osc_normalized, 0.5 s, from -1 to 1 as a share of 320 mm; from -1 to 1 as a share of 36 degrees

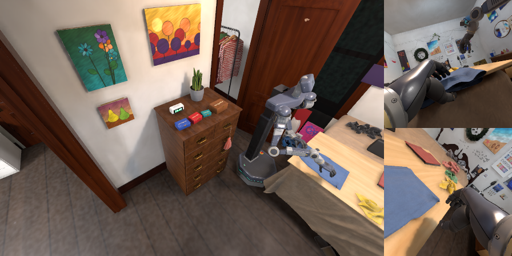R 585 -95 140, 28 12 -95, 88 37 31, 50, tips 15 14 124, 21 79 125, 4 79 125, -12 80 122, -27 82 109. L 295 119 21, 72 -46 -52, -57 3 -82, 51, tips 15 -15 124, 21 -80 125, 4 -81 125, -13 -80 121, -28 -82 110. Base. Camera 522 -1470 1380, -60 40 -69, 56 83 0

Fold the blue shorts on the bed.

[0.000, 0.000, 0.000, 0.000, 0.000, 0.000, -0.04, 0.000, 0.000, 0.000, 0.000, 0.000, 0.000, 0.000, 0.000, 0.000, 0.000, 0.000, 0.000, 0.000, 0.000, 0.000, -0.016, 0.002, 0.005, 0.000, 0.000, 0.000, 0.23, 0.001, -0.029, -0.001, 0.000, 0.022, -0.001, 0.000, 0.016, 0.000, 0.000, 0.028, 0.000, 0.000, 0.028, 0.000, 0.000, 0.000, 0.000]
